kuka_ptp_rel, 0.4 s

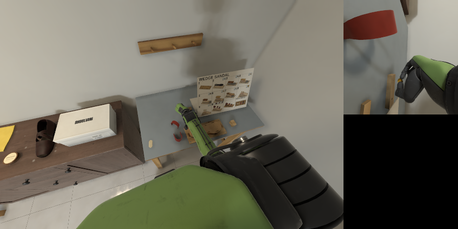R joints 2 12 82 -27 -46, 553 -301 38, 44 -59 -67, 81 59 1, 3, tips 18 33 107, 19 58 108, 7 43 65, -10 42 58. Torso joints 826. Base. Head -22 58. Camera 114 -26 767, 49 -20 -85, -38 -93 0

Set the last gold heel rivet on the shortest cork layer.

PTP_REL {A1 -0.78, A2 1.13, A3 8.57, A4 -7.92, A5 1.30}
GRIP(0.0)
